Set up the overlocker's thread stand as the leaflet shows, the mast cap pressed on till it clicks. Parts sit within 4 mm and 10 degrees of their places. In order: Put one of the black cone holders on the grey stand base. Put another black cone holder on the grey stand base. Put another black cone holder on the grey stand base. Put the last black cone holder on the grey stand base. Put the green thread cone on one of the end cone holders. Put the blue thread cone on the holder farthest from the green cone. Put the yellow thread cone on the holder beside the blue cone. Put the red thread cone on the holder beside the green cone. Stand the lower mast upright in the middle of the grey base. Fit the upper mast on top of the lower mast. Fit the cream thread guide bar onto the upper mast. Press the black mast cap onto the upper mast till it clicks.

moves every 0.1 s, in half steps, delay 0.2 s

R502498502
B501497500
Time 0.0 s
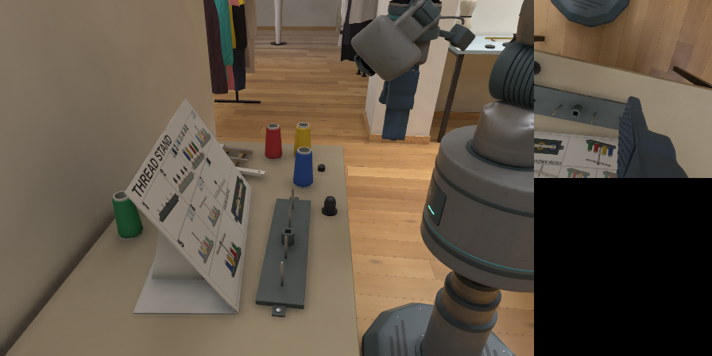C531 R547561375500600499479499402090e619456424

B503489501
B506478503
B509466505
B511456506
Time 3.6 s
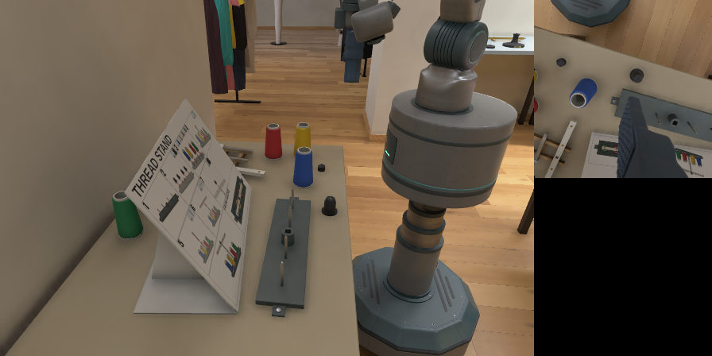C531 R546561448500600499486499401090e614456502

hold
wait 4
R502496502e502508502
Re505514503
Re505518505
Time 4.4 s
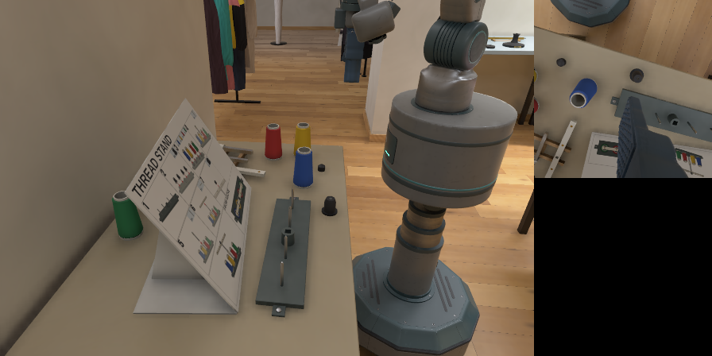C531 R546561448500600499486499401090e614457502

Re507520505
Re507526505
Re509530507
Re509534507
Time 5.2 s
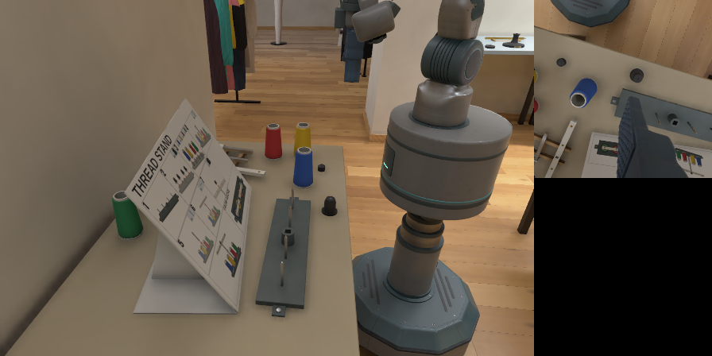C531 R546561448500600499486499401090e618469505

Re507542505
Re505542503
Re505542503
Re505542503
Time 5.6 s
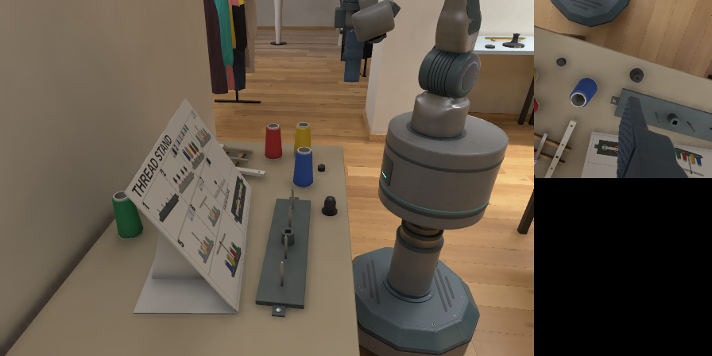C531 R546561448500600499486499401090e620477506

R502498502e502542502
Re502542502
Re502542502
R502498502e500542500
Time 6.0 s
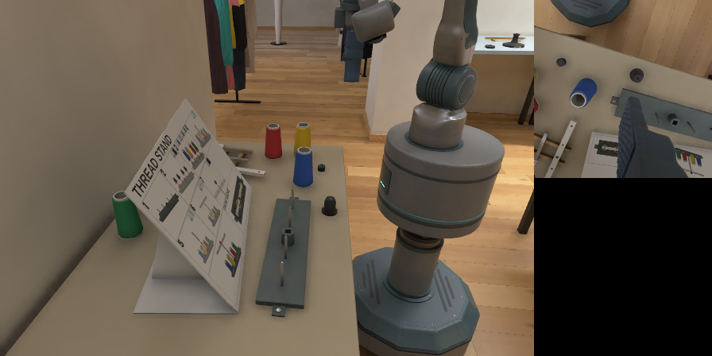C531 R546561448500600499486499401090e621486507

Re500542500
Re500540500
Re500532500
R502498502e498524498
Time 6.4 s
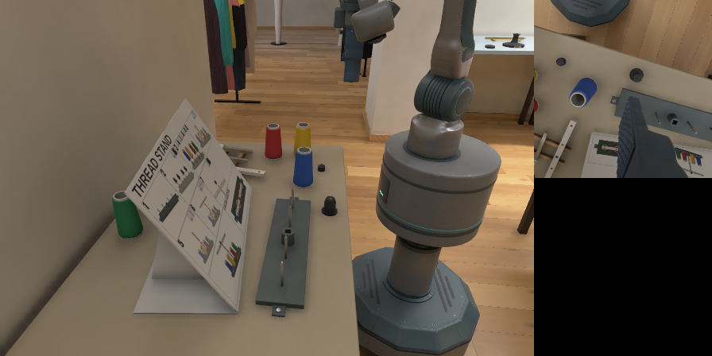C531 R546561448500600499486499401090e621494507

Re498518498
R502500502
R502500502
hold
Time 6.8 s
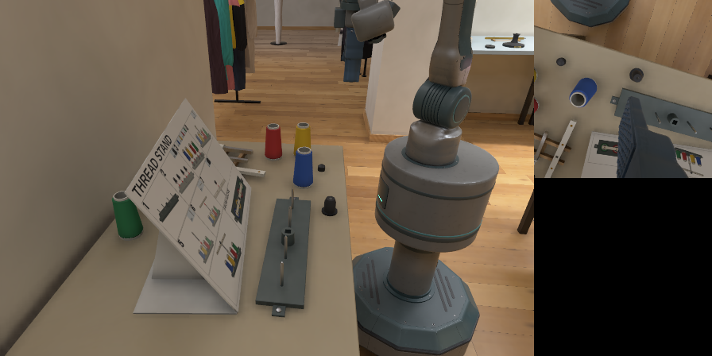C531 R546561448500600499486499401090e621498507

hold
hold
R502516498501496504465
R503538493499492508500
R502564488500488514500
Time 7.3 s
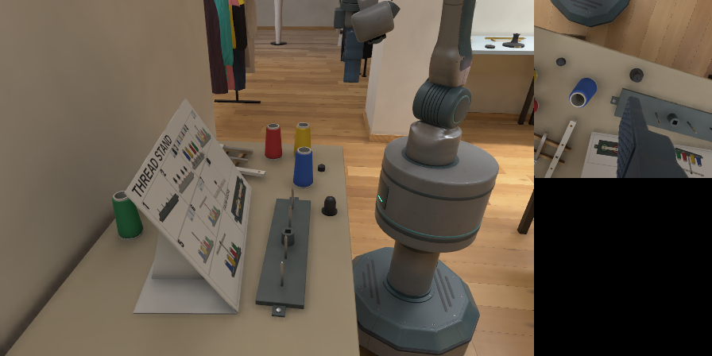C531 R546562448499600499487499401090e621498507

R502582484500484520500
R500596482498482522500
R501600480498480524500
R501600480499480524500
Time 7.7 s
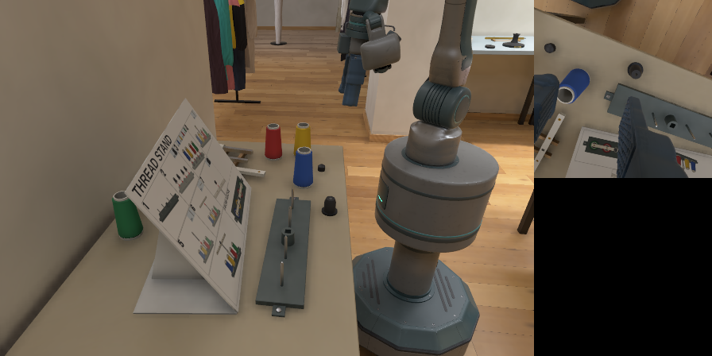C531 R546579444487599499497498400055e623498508

R502602478498480524500
R501602478497480524500
R502600478496480524500
R500596480497482522500
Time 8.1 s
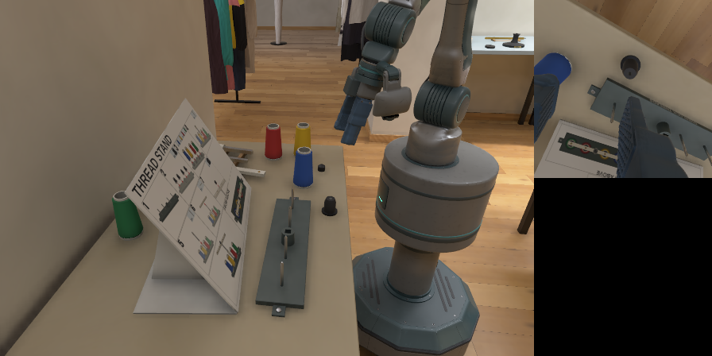C531 R545603439469595494513499401055e623498506

R501590480497482520500
R501570484497486516500
R502546490497490512500
R503520497
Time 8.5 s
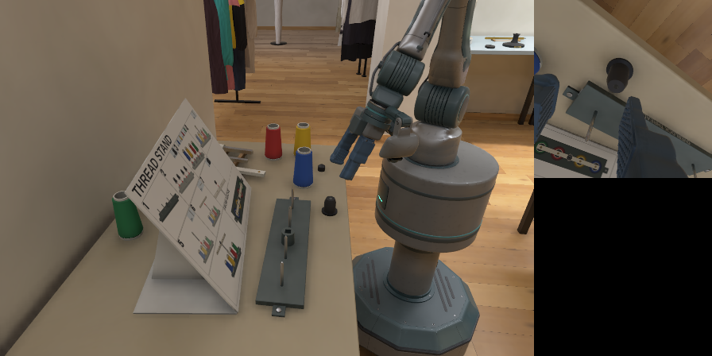C531 R545619435459591490523500403055e618500499

hold
hold
hold
hold
hold
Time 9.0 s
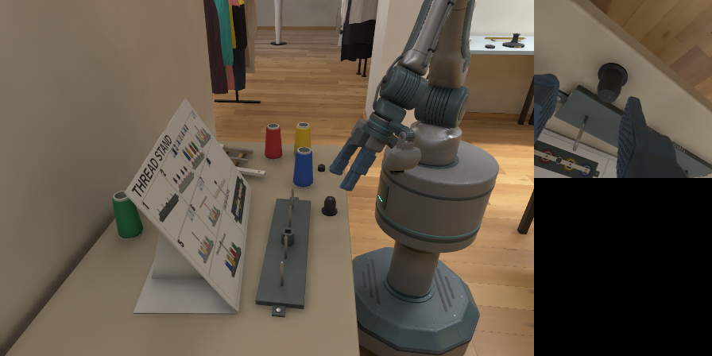C531 R545622435457590488525500403055e617500497

R503496503
hold
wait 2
R496510499
R488522497
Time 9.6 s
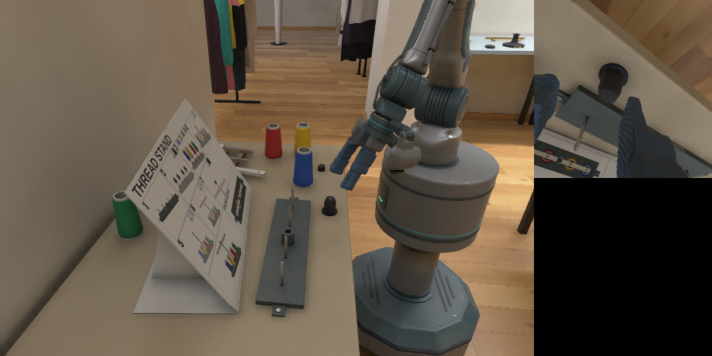C531 R546621435457590488525500403055e617500497

R479542494
R473552493
R474552495
R480540499
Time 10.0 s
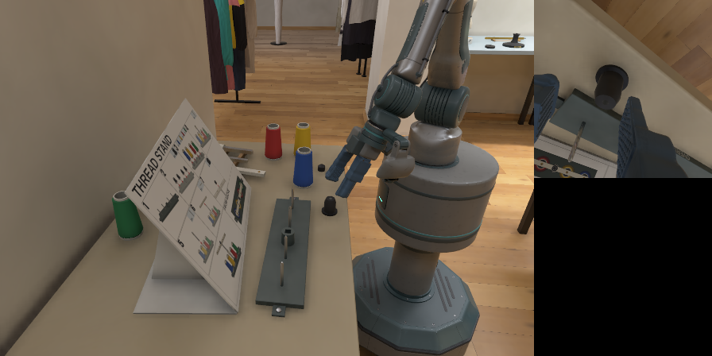C531 R541630434458590489525500403055e611502491

R488528499
R492518500
R496510501
hold
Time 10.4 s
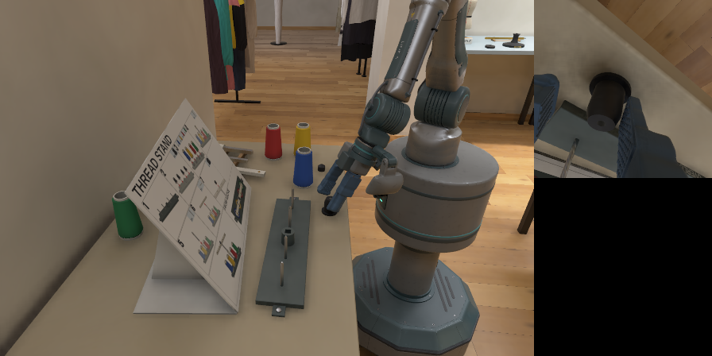C531 R538637433457590489525500403055e605505485

hold
R502496501499498502460
R502496501499498502460
R502496501500500500460
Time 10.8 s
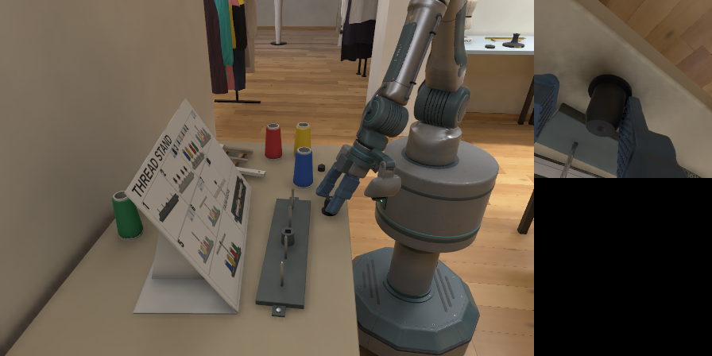C531 R537637433457590488526500403055e604505485

hold
R501498502500500500464
hold
hold
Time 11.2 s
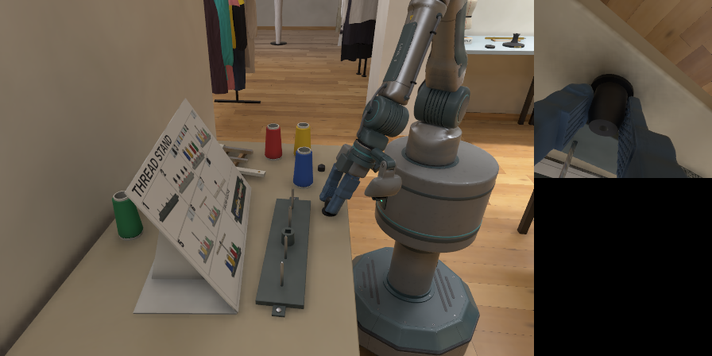C531 R537637433457590488526500403027e605505485

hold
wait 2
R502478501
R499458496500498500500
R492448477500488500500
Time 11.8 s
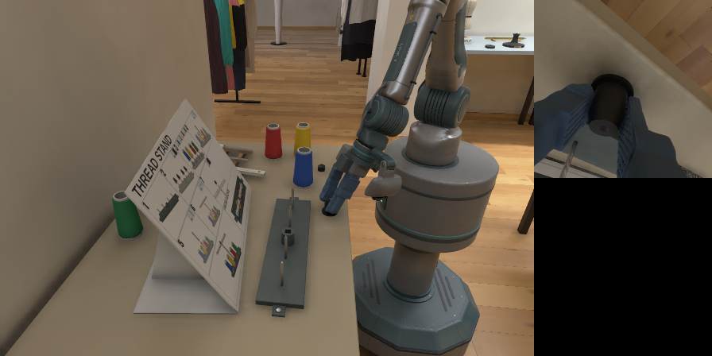C531 R537637433457590488526500403027e605505486

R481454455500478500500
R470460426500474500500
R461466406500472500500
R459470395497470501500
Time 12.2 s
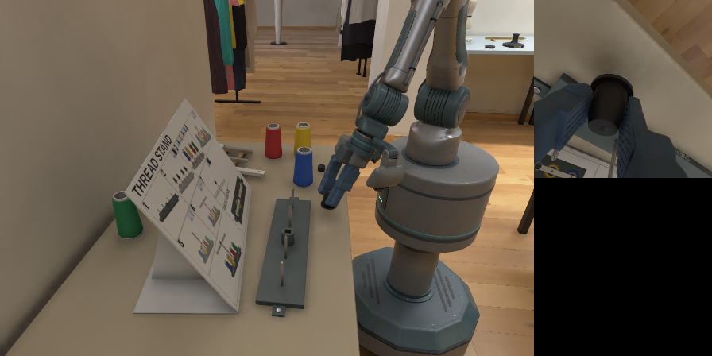C531 R535628427459590484536500407029e606504487

R459472395497470501500
R458470396497472501500
R455472396499474502500
R452474398499476502500
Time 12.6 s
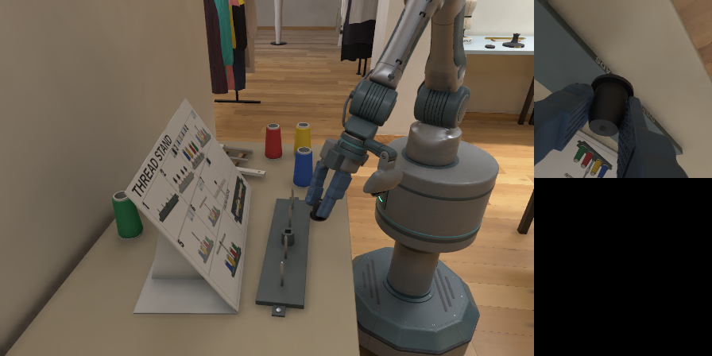C531 R526622405463590476553500415027e599509478

R449478401499476502500
R447480403497478500500
R446484410497480500500
R456488431499484501500
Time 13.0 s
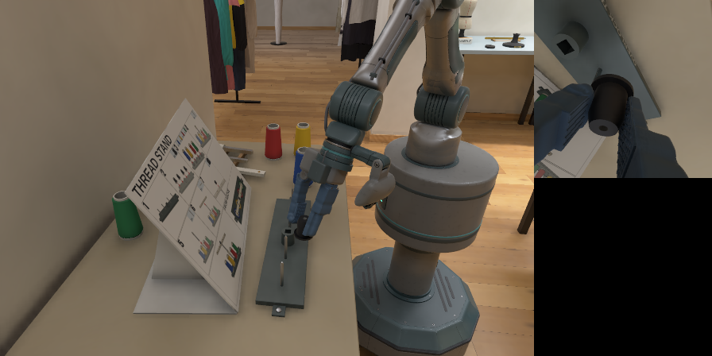C531 R516618384468590470567500426027e590519467

R469492455499490501500
R487492480
R496494496499498501500
R501496501
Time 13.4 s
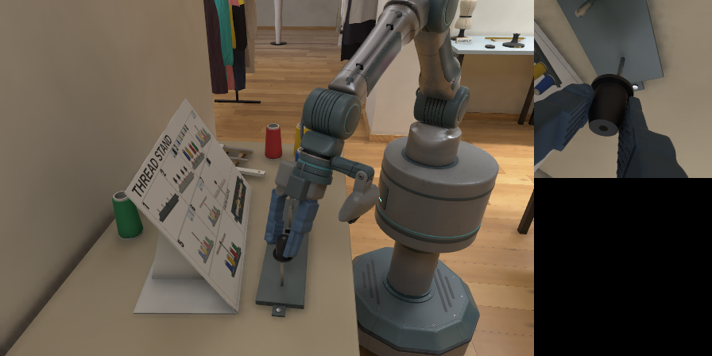C531 R507616371471590467574499433027e584526461

hold
hold
R503508500499500499500
R504518499
R504522499
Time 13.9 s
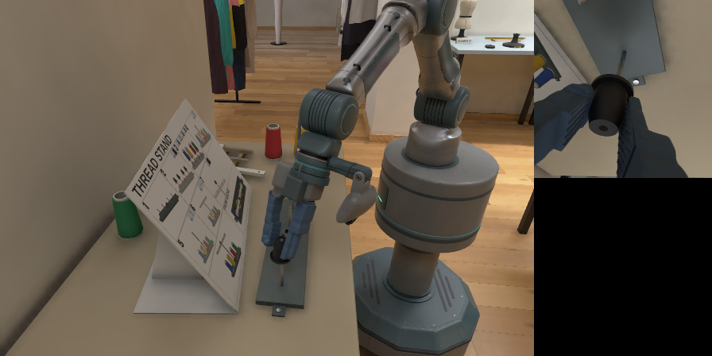C531 R507616370471589466575499433027e584526461

R506520500
R504528502
R503540503
R501548501
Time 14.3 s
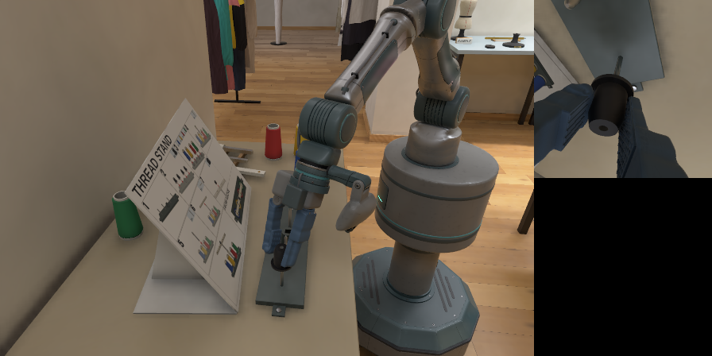C531 R508621370471590466575499433027e583528459

R501548501
R503540503
R503526503
R501510501
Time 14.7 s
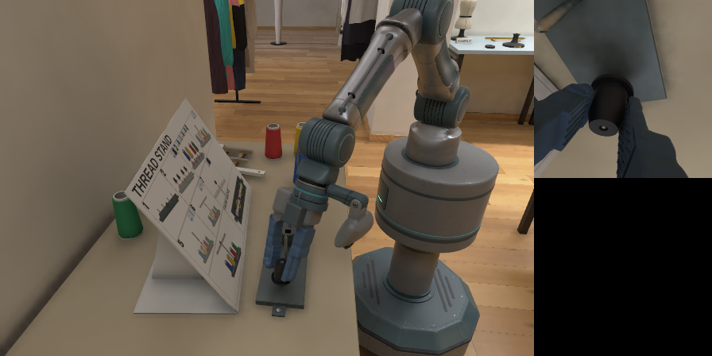C531 R507631370471590466575499433027e581531457

hold
hold
R501498501500500500513
hold
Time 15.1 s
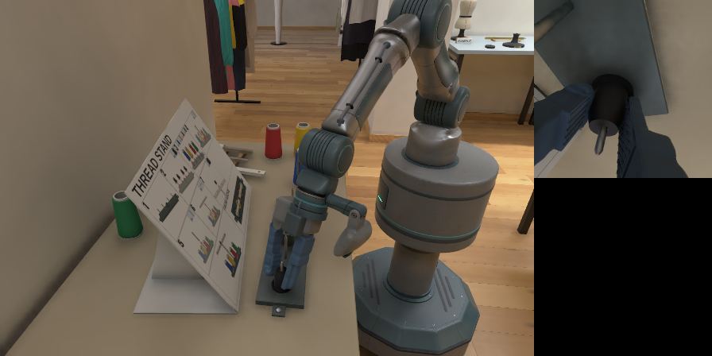C531 R507634370471590466575498433027e581532457

hold
hold
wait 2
R510478505
R518458511
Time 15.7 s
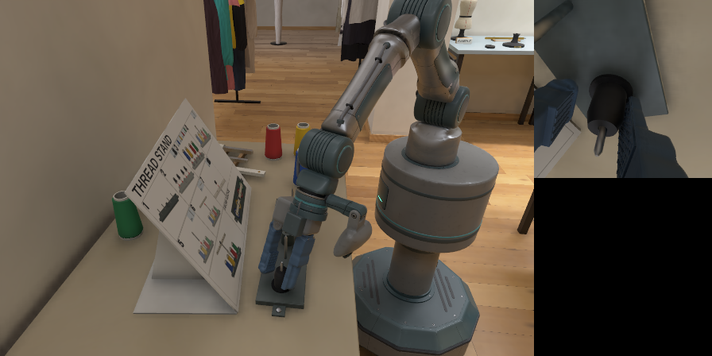C531 R507634370471590466575498433040e581532456

R524434521500500500500
R522426537500502500500
R511428563499506501500
R495442590499510501500
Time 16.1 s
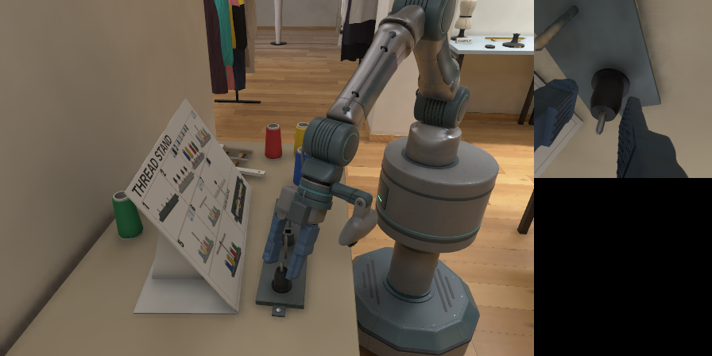C531 R511625373471590466574498433040e586525462

R482462607499514501500
R474476614500516503515
R470486613500518503500
R467492614500518503500
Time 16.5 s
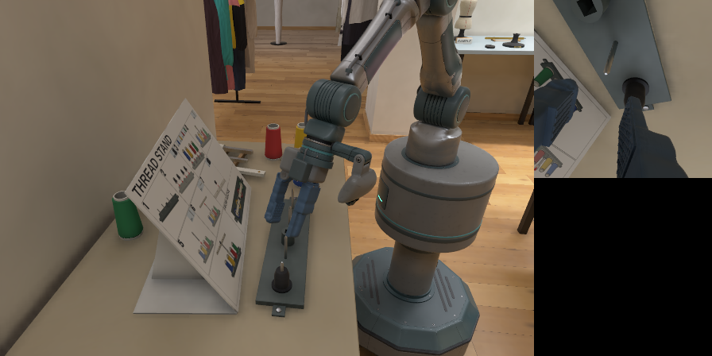C531 R508615394467589467568498427040e590515475

R465496616500520503500
R465498616500520503500
R464498616500522503500
R463498616500522503500
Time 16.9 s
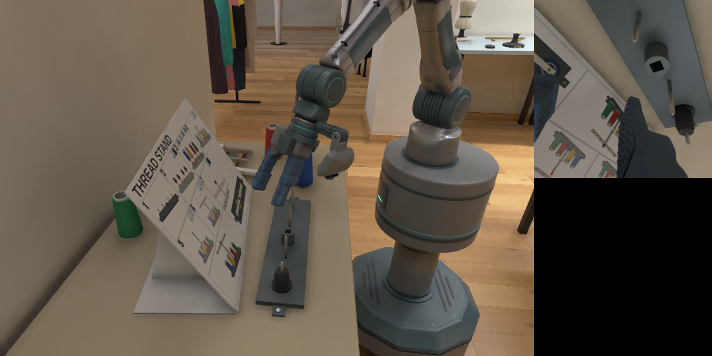C531 R501614415462588471559499419055e592510485

R462498614501522503500
R463498613500522504500
R463498614500522504500
R461498615501522503500
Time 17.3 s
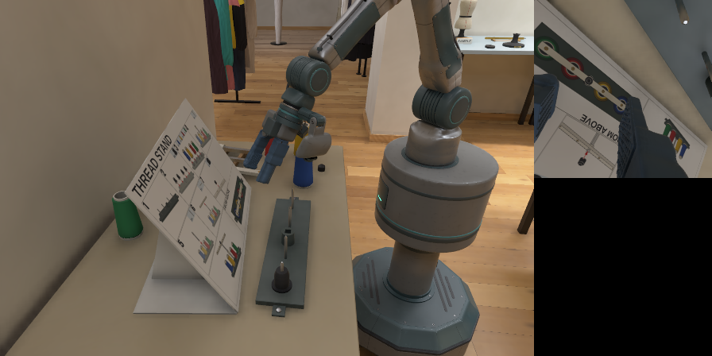C531 R493614438456587476546499411055e592507494

R457496614501522503500
R458498615501524503500
R457498612501524504500
R456500612501524504500
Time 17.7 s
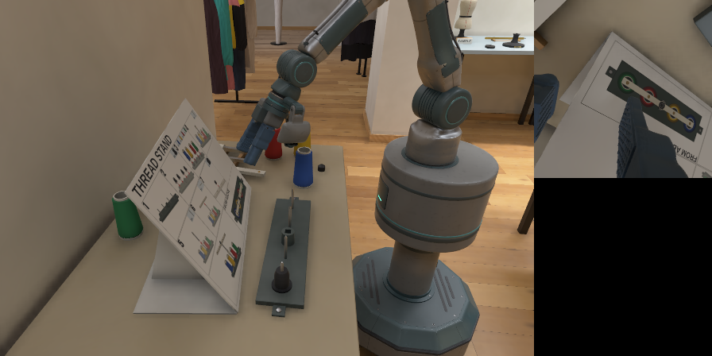C531 R483614464451586484530499405055e590507501

R451502611501522502500
R447502609502520502500
R442504605502520502500
R436506599502520502500
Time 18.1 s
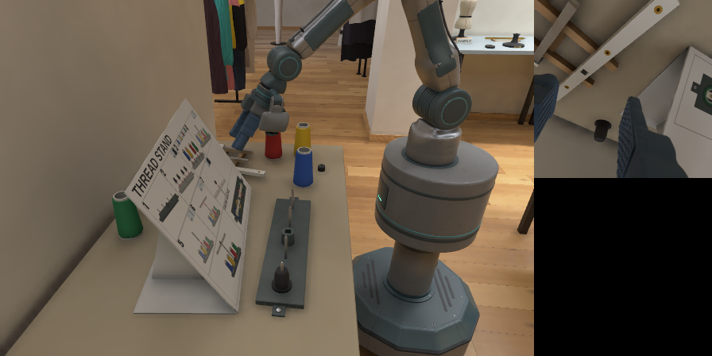C531 R475615484448585491517500401055e585508506

R425508590502518502500
R415512579500516502500
R407518561500512502500
R405520543502508500500
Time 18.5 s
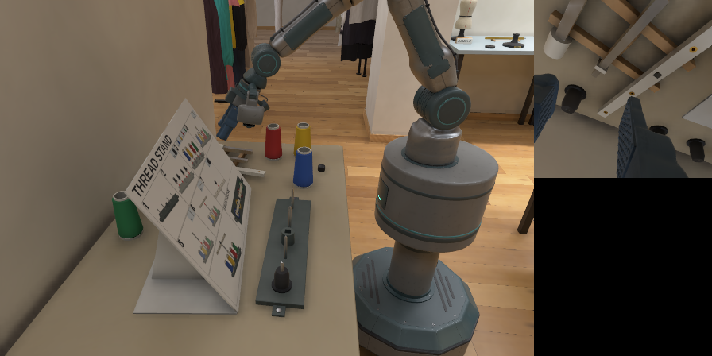C531 R460617503447585498504500400055e574514511

R420516521
R444510506
R474502500500500502500
R492498498
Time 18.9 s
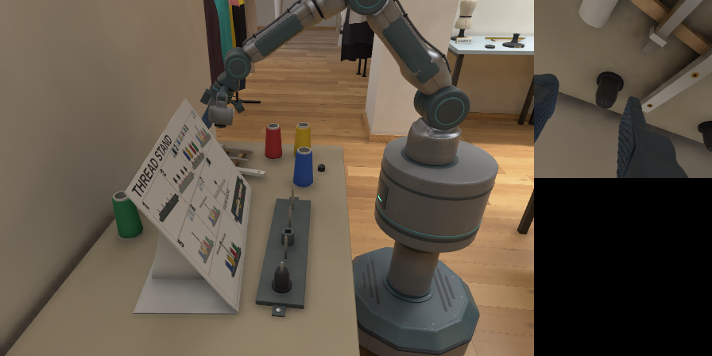C531 R442621511448585501499500400055e561525513

hold
hold
hold
hold
